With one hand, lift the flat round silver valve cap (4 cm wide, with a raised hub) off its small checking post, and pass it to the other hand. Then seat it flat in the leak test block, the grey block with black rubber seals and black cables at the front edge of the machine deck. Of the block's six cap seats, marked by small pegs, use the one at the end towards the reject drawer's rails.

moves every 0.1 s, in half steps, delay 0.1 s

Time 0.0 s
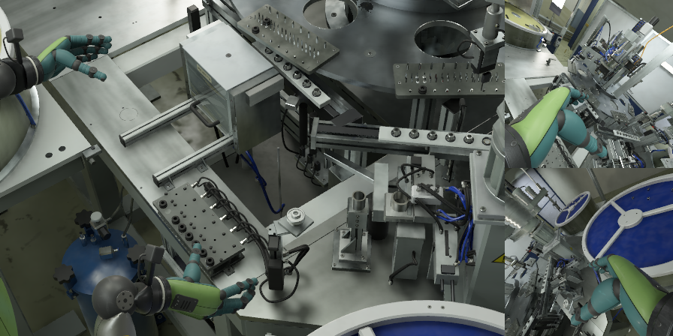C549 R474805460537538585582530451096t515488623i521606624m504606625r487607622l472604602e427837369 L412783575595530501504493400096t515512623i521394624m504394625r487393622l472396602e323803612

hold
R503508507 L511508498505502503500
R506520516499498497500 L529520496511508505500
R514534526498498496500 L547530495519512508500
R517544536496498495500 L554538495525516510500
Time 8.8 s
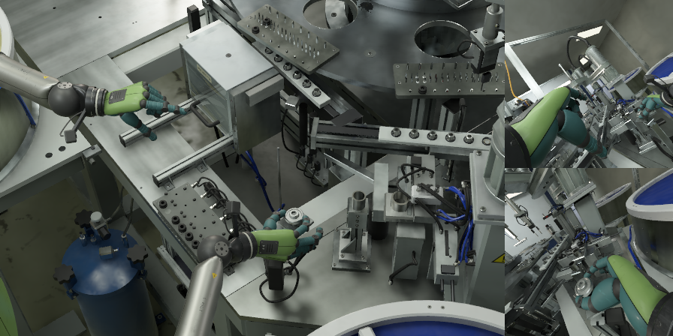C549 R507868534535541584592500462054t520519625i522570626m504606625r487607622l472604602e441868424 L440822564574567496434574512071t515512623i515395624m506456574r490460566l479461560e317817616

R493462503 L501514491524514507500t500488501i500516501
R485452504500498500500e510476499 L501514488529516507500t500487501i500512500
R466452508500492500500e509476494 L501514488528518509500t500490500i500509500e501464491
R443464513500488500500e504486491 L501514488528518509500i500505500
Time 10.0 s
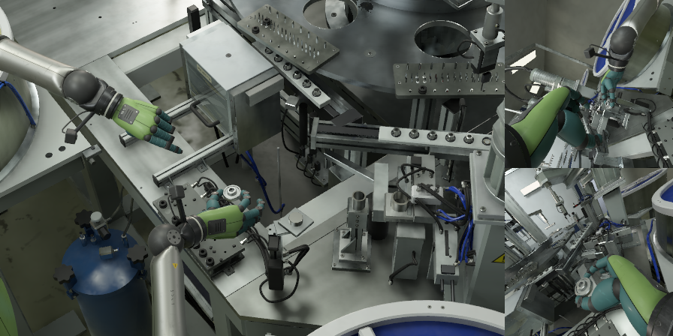C549 R469857543509542590600500490054t520519625i522570626m504606625r487607622l472604602e441866421 L440832556557581513439531573038t515491624i515418625m506457574r490459566l478461559e326801611

R426506520502480501500e498506503 L503516485522522517500
R430506518502482501500e498504503 L503516485519522518500
R439504515500484500500e498506506 L504516483518520519500
R448504513500486500500e498506506 L507516483517520518500
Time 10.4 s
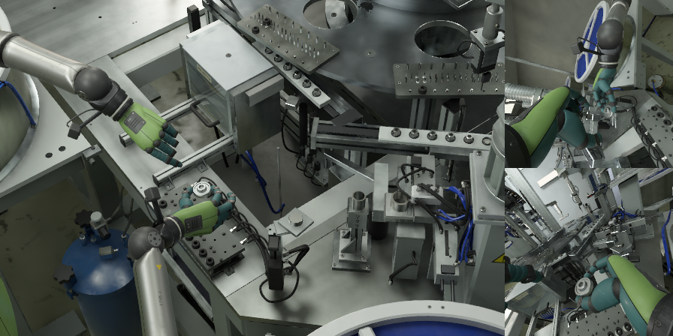C549 R453859547496541591600500504054t520519625i522570626m504606625r487607622l472604602e441868422 L441836553548586518450511586038t515490625i515417625m506456575r490459566l478461560e334798609

R463502509502490501500e499504504 L508514484514516514500
R474500507502494501500 L507516486509512511500
R488500504 L506516484
R496500502500498500500 L506516487501502503500
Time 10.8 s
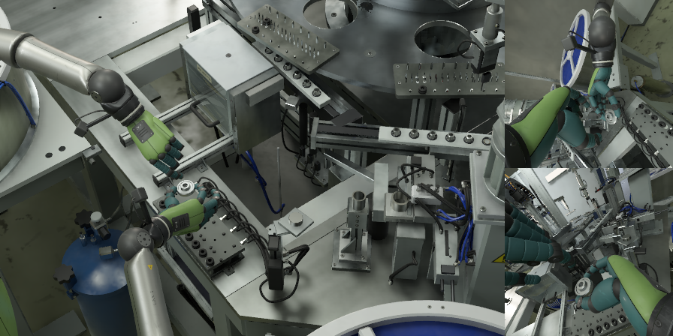C549 R447859549492541591600500509054t520519625i522570626m504606625r487607622l472604602e440869423 L442840550543588520457501590038t515490625i515417625m506456575r490459566l478461560e341796606

L503512492
L502504497
R500500500
hold
hold
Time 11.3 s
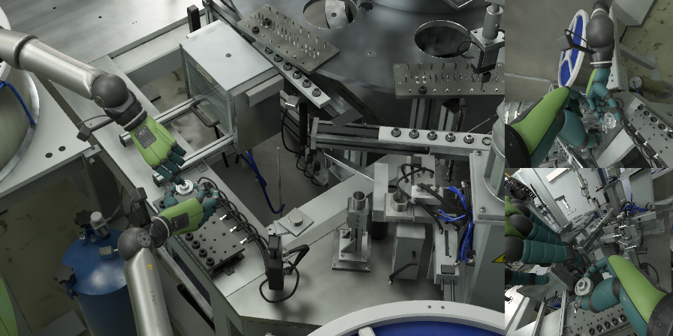C549 R447859549491541591600500509054t520519625i522570626m504606625r487607622l472604602e440869423 L442841548542588520457500591038t515490625i515417625m506456575r490459566l478461560e342796606

L503520499502500497500
L504540501503500492500
L507552504504500491500e499508504
L507556504504500491500e503506502
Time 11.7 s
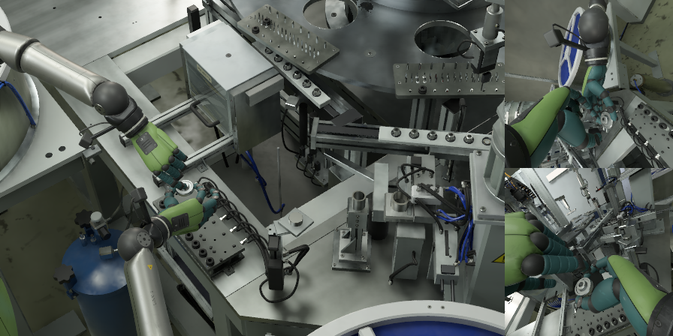C549 R447859549491541591600500509054t520519625i522570626m504606625r487607622l472604602e440869423 L444848549546586522457500590038t515490625i515417625m506456575r490459566l478461560e342798607

L506550502e506508502
L506540502
L504524501
L502514501
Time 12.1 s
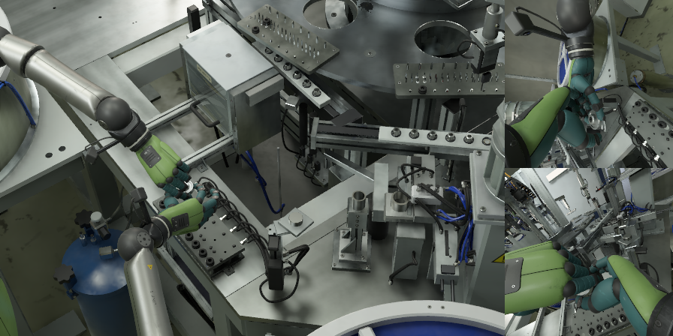C549 R447859549491541591600500509054t520519625i522570626m504606625r487607622l472604602e440869423 L445857549548585522457501590038t515490625i515417625m506456575r490459566l478461560e344800607

L502506501
hold
L500500500
hold
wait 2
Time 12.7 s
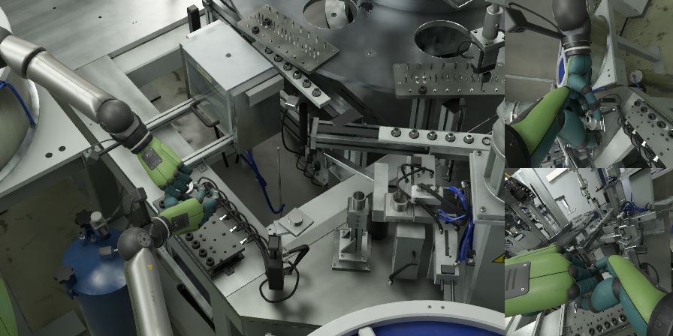C549 R447859549491541591600500509054t520519625i522570626m504606625r487607622l472604602e440869423 L445858550548585522457500590038t515490625i515417625m506456575r490459566l478461560e344800607

Lt500495500i500506500
Lt500489500i500512500
Lt500489500i500512500
Lt500490500i500510500
Lt500502500i500501500
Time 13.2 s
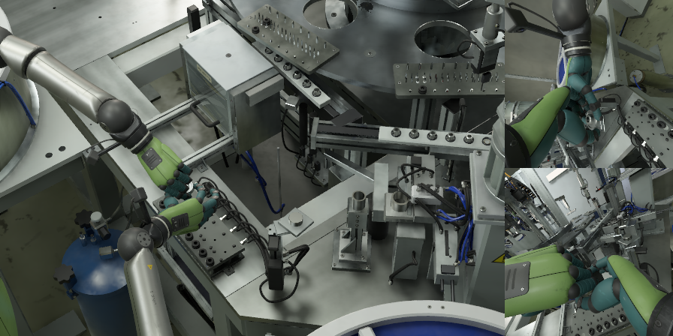C549 R447859549491541591600500509055t520518626i522570626m504606625r487607622l472604602e440869423 L445858550548585522457501590023t515480625i515427625m506456575r490459566l478461560e344800607

Lt501497499i501506499m500500498r500500499l501500499
Lt501490497i502513497m500500497r500500497l501500497
Lt501485496i502516496m500500497
Lt501486497m500500497r500500497
Lt501484497i502518496m500500497r500500497l501499497
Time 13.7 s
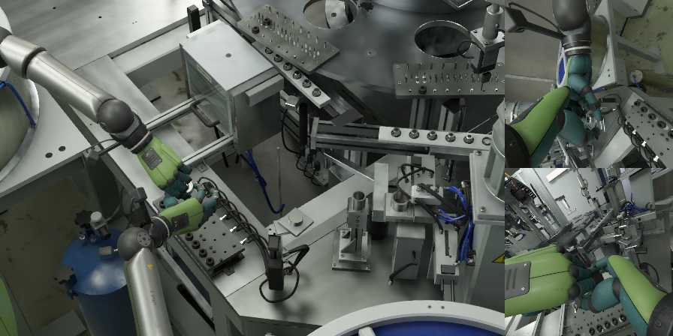C549 R447859549491541591600500509055t520518626i522570626m504606625r487607622l472604602e440869423 L445858550548585522457500590022t515479624i516428625m506456571r490459563l479461557e344800607

Lm500500497
Lm500500497r500500497
Li501517496m500500497r500500497l500500498
Rt500504500i500495499
Rt500501500i500500501 Lm500500497r500499497l500500498
Rt500499500i500501500
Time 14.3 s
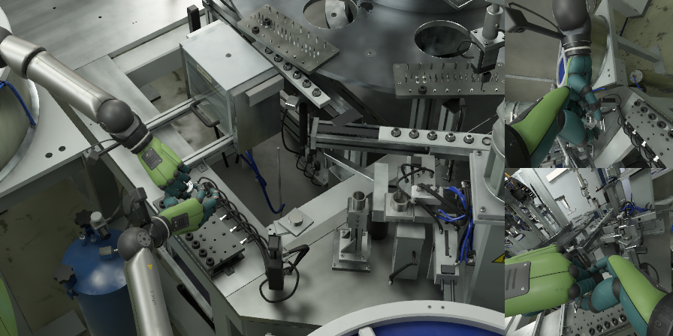C549 R447859549491541591600500509055t520517626i522570626m504606625r487607622l472604602e440869423 L445858550548585522457500590021t515479624i515428625m506456566r490459559l479460553e344800607

Rt500499500i500502500
R501500496t500498500i500502499 Lm500499498r499499498l500499499
R502500487t500497500i500503500
R505498475t498486500i500512500 L498500506
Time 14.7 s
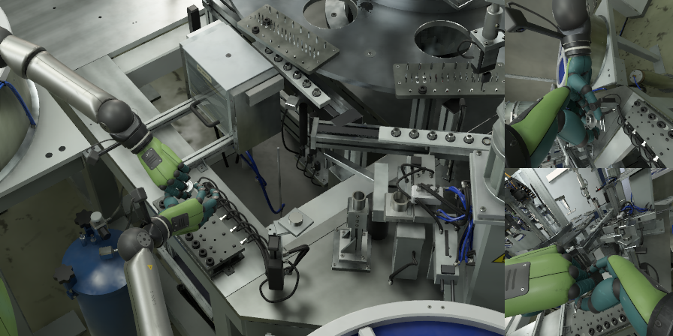C549 R447859548491541591600500509058t520516626i522572626m504606625r487607622l472604602e440869422 L445858550548585522457500590022t515479624i515429625m506456564r490458557l479460552e344800607

R510496461t497481499i499522499 L497502519
R515494452t497478498i499526499e499488448 L493506536r500499499l500499499
R522492450t497483497i499520499e499482444 L488512554499500502500
R526488455e499482448 L483522568
